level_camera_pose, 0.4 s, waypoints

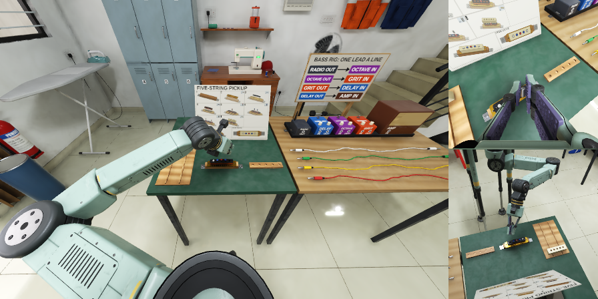R 16 422 472, 35 74 58, 85 0 -52, 9. Base. Camera 549, 0 67 74, 100 0 0
R504606368535574558585500448009 B500500500

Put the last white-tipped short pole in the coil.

R504607368545549575585500448008
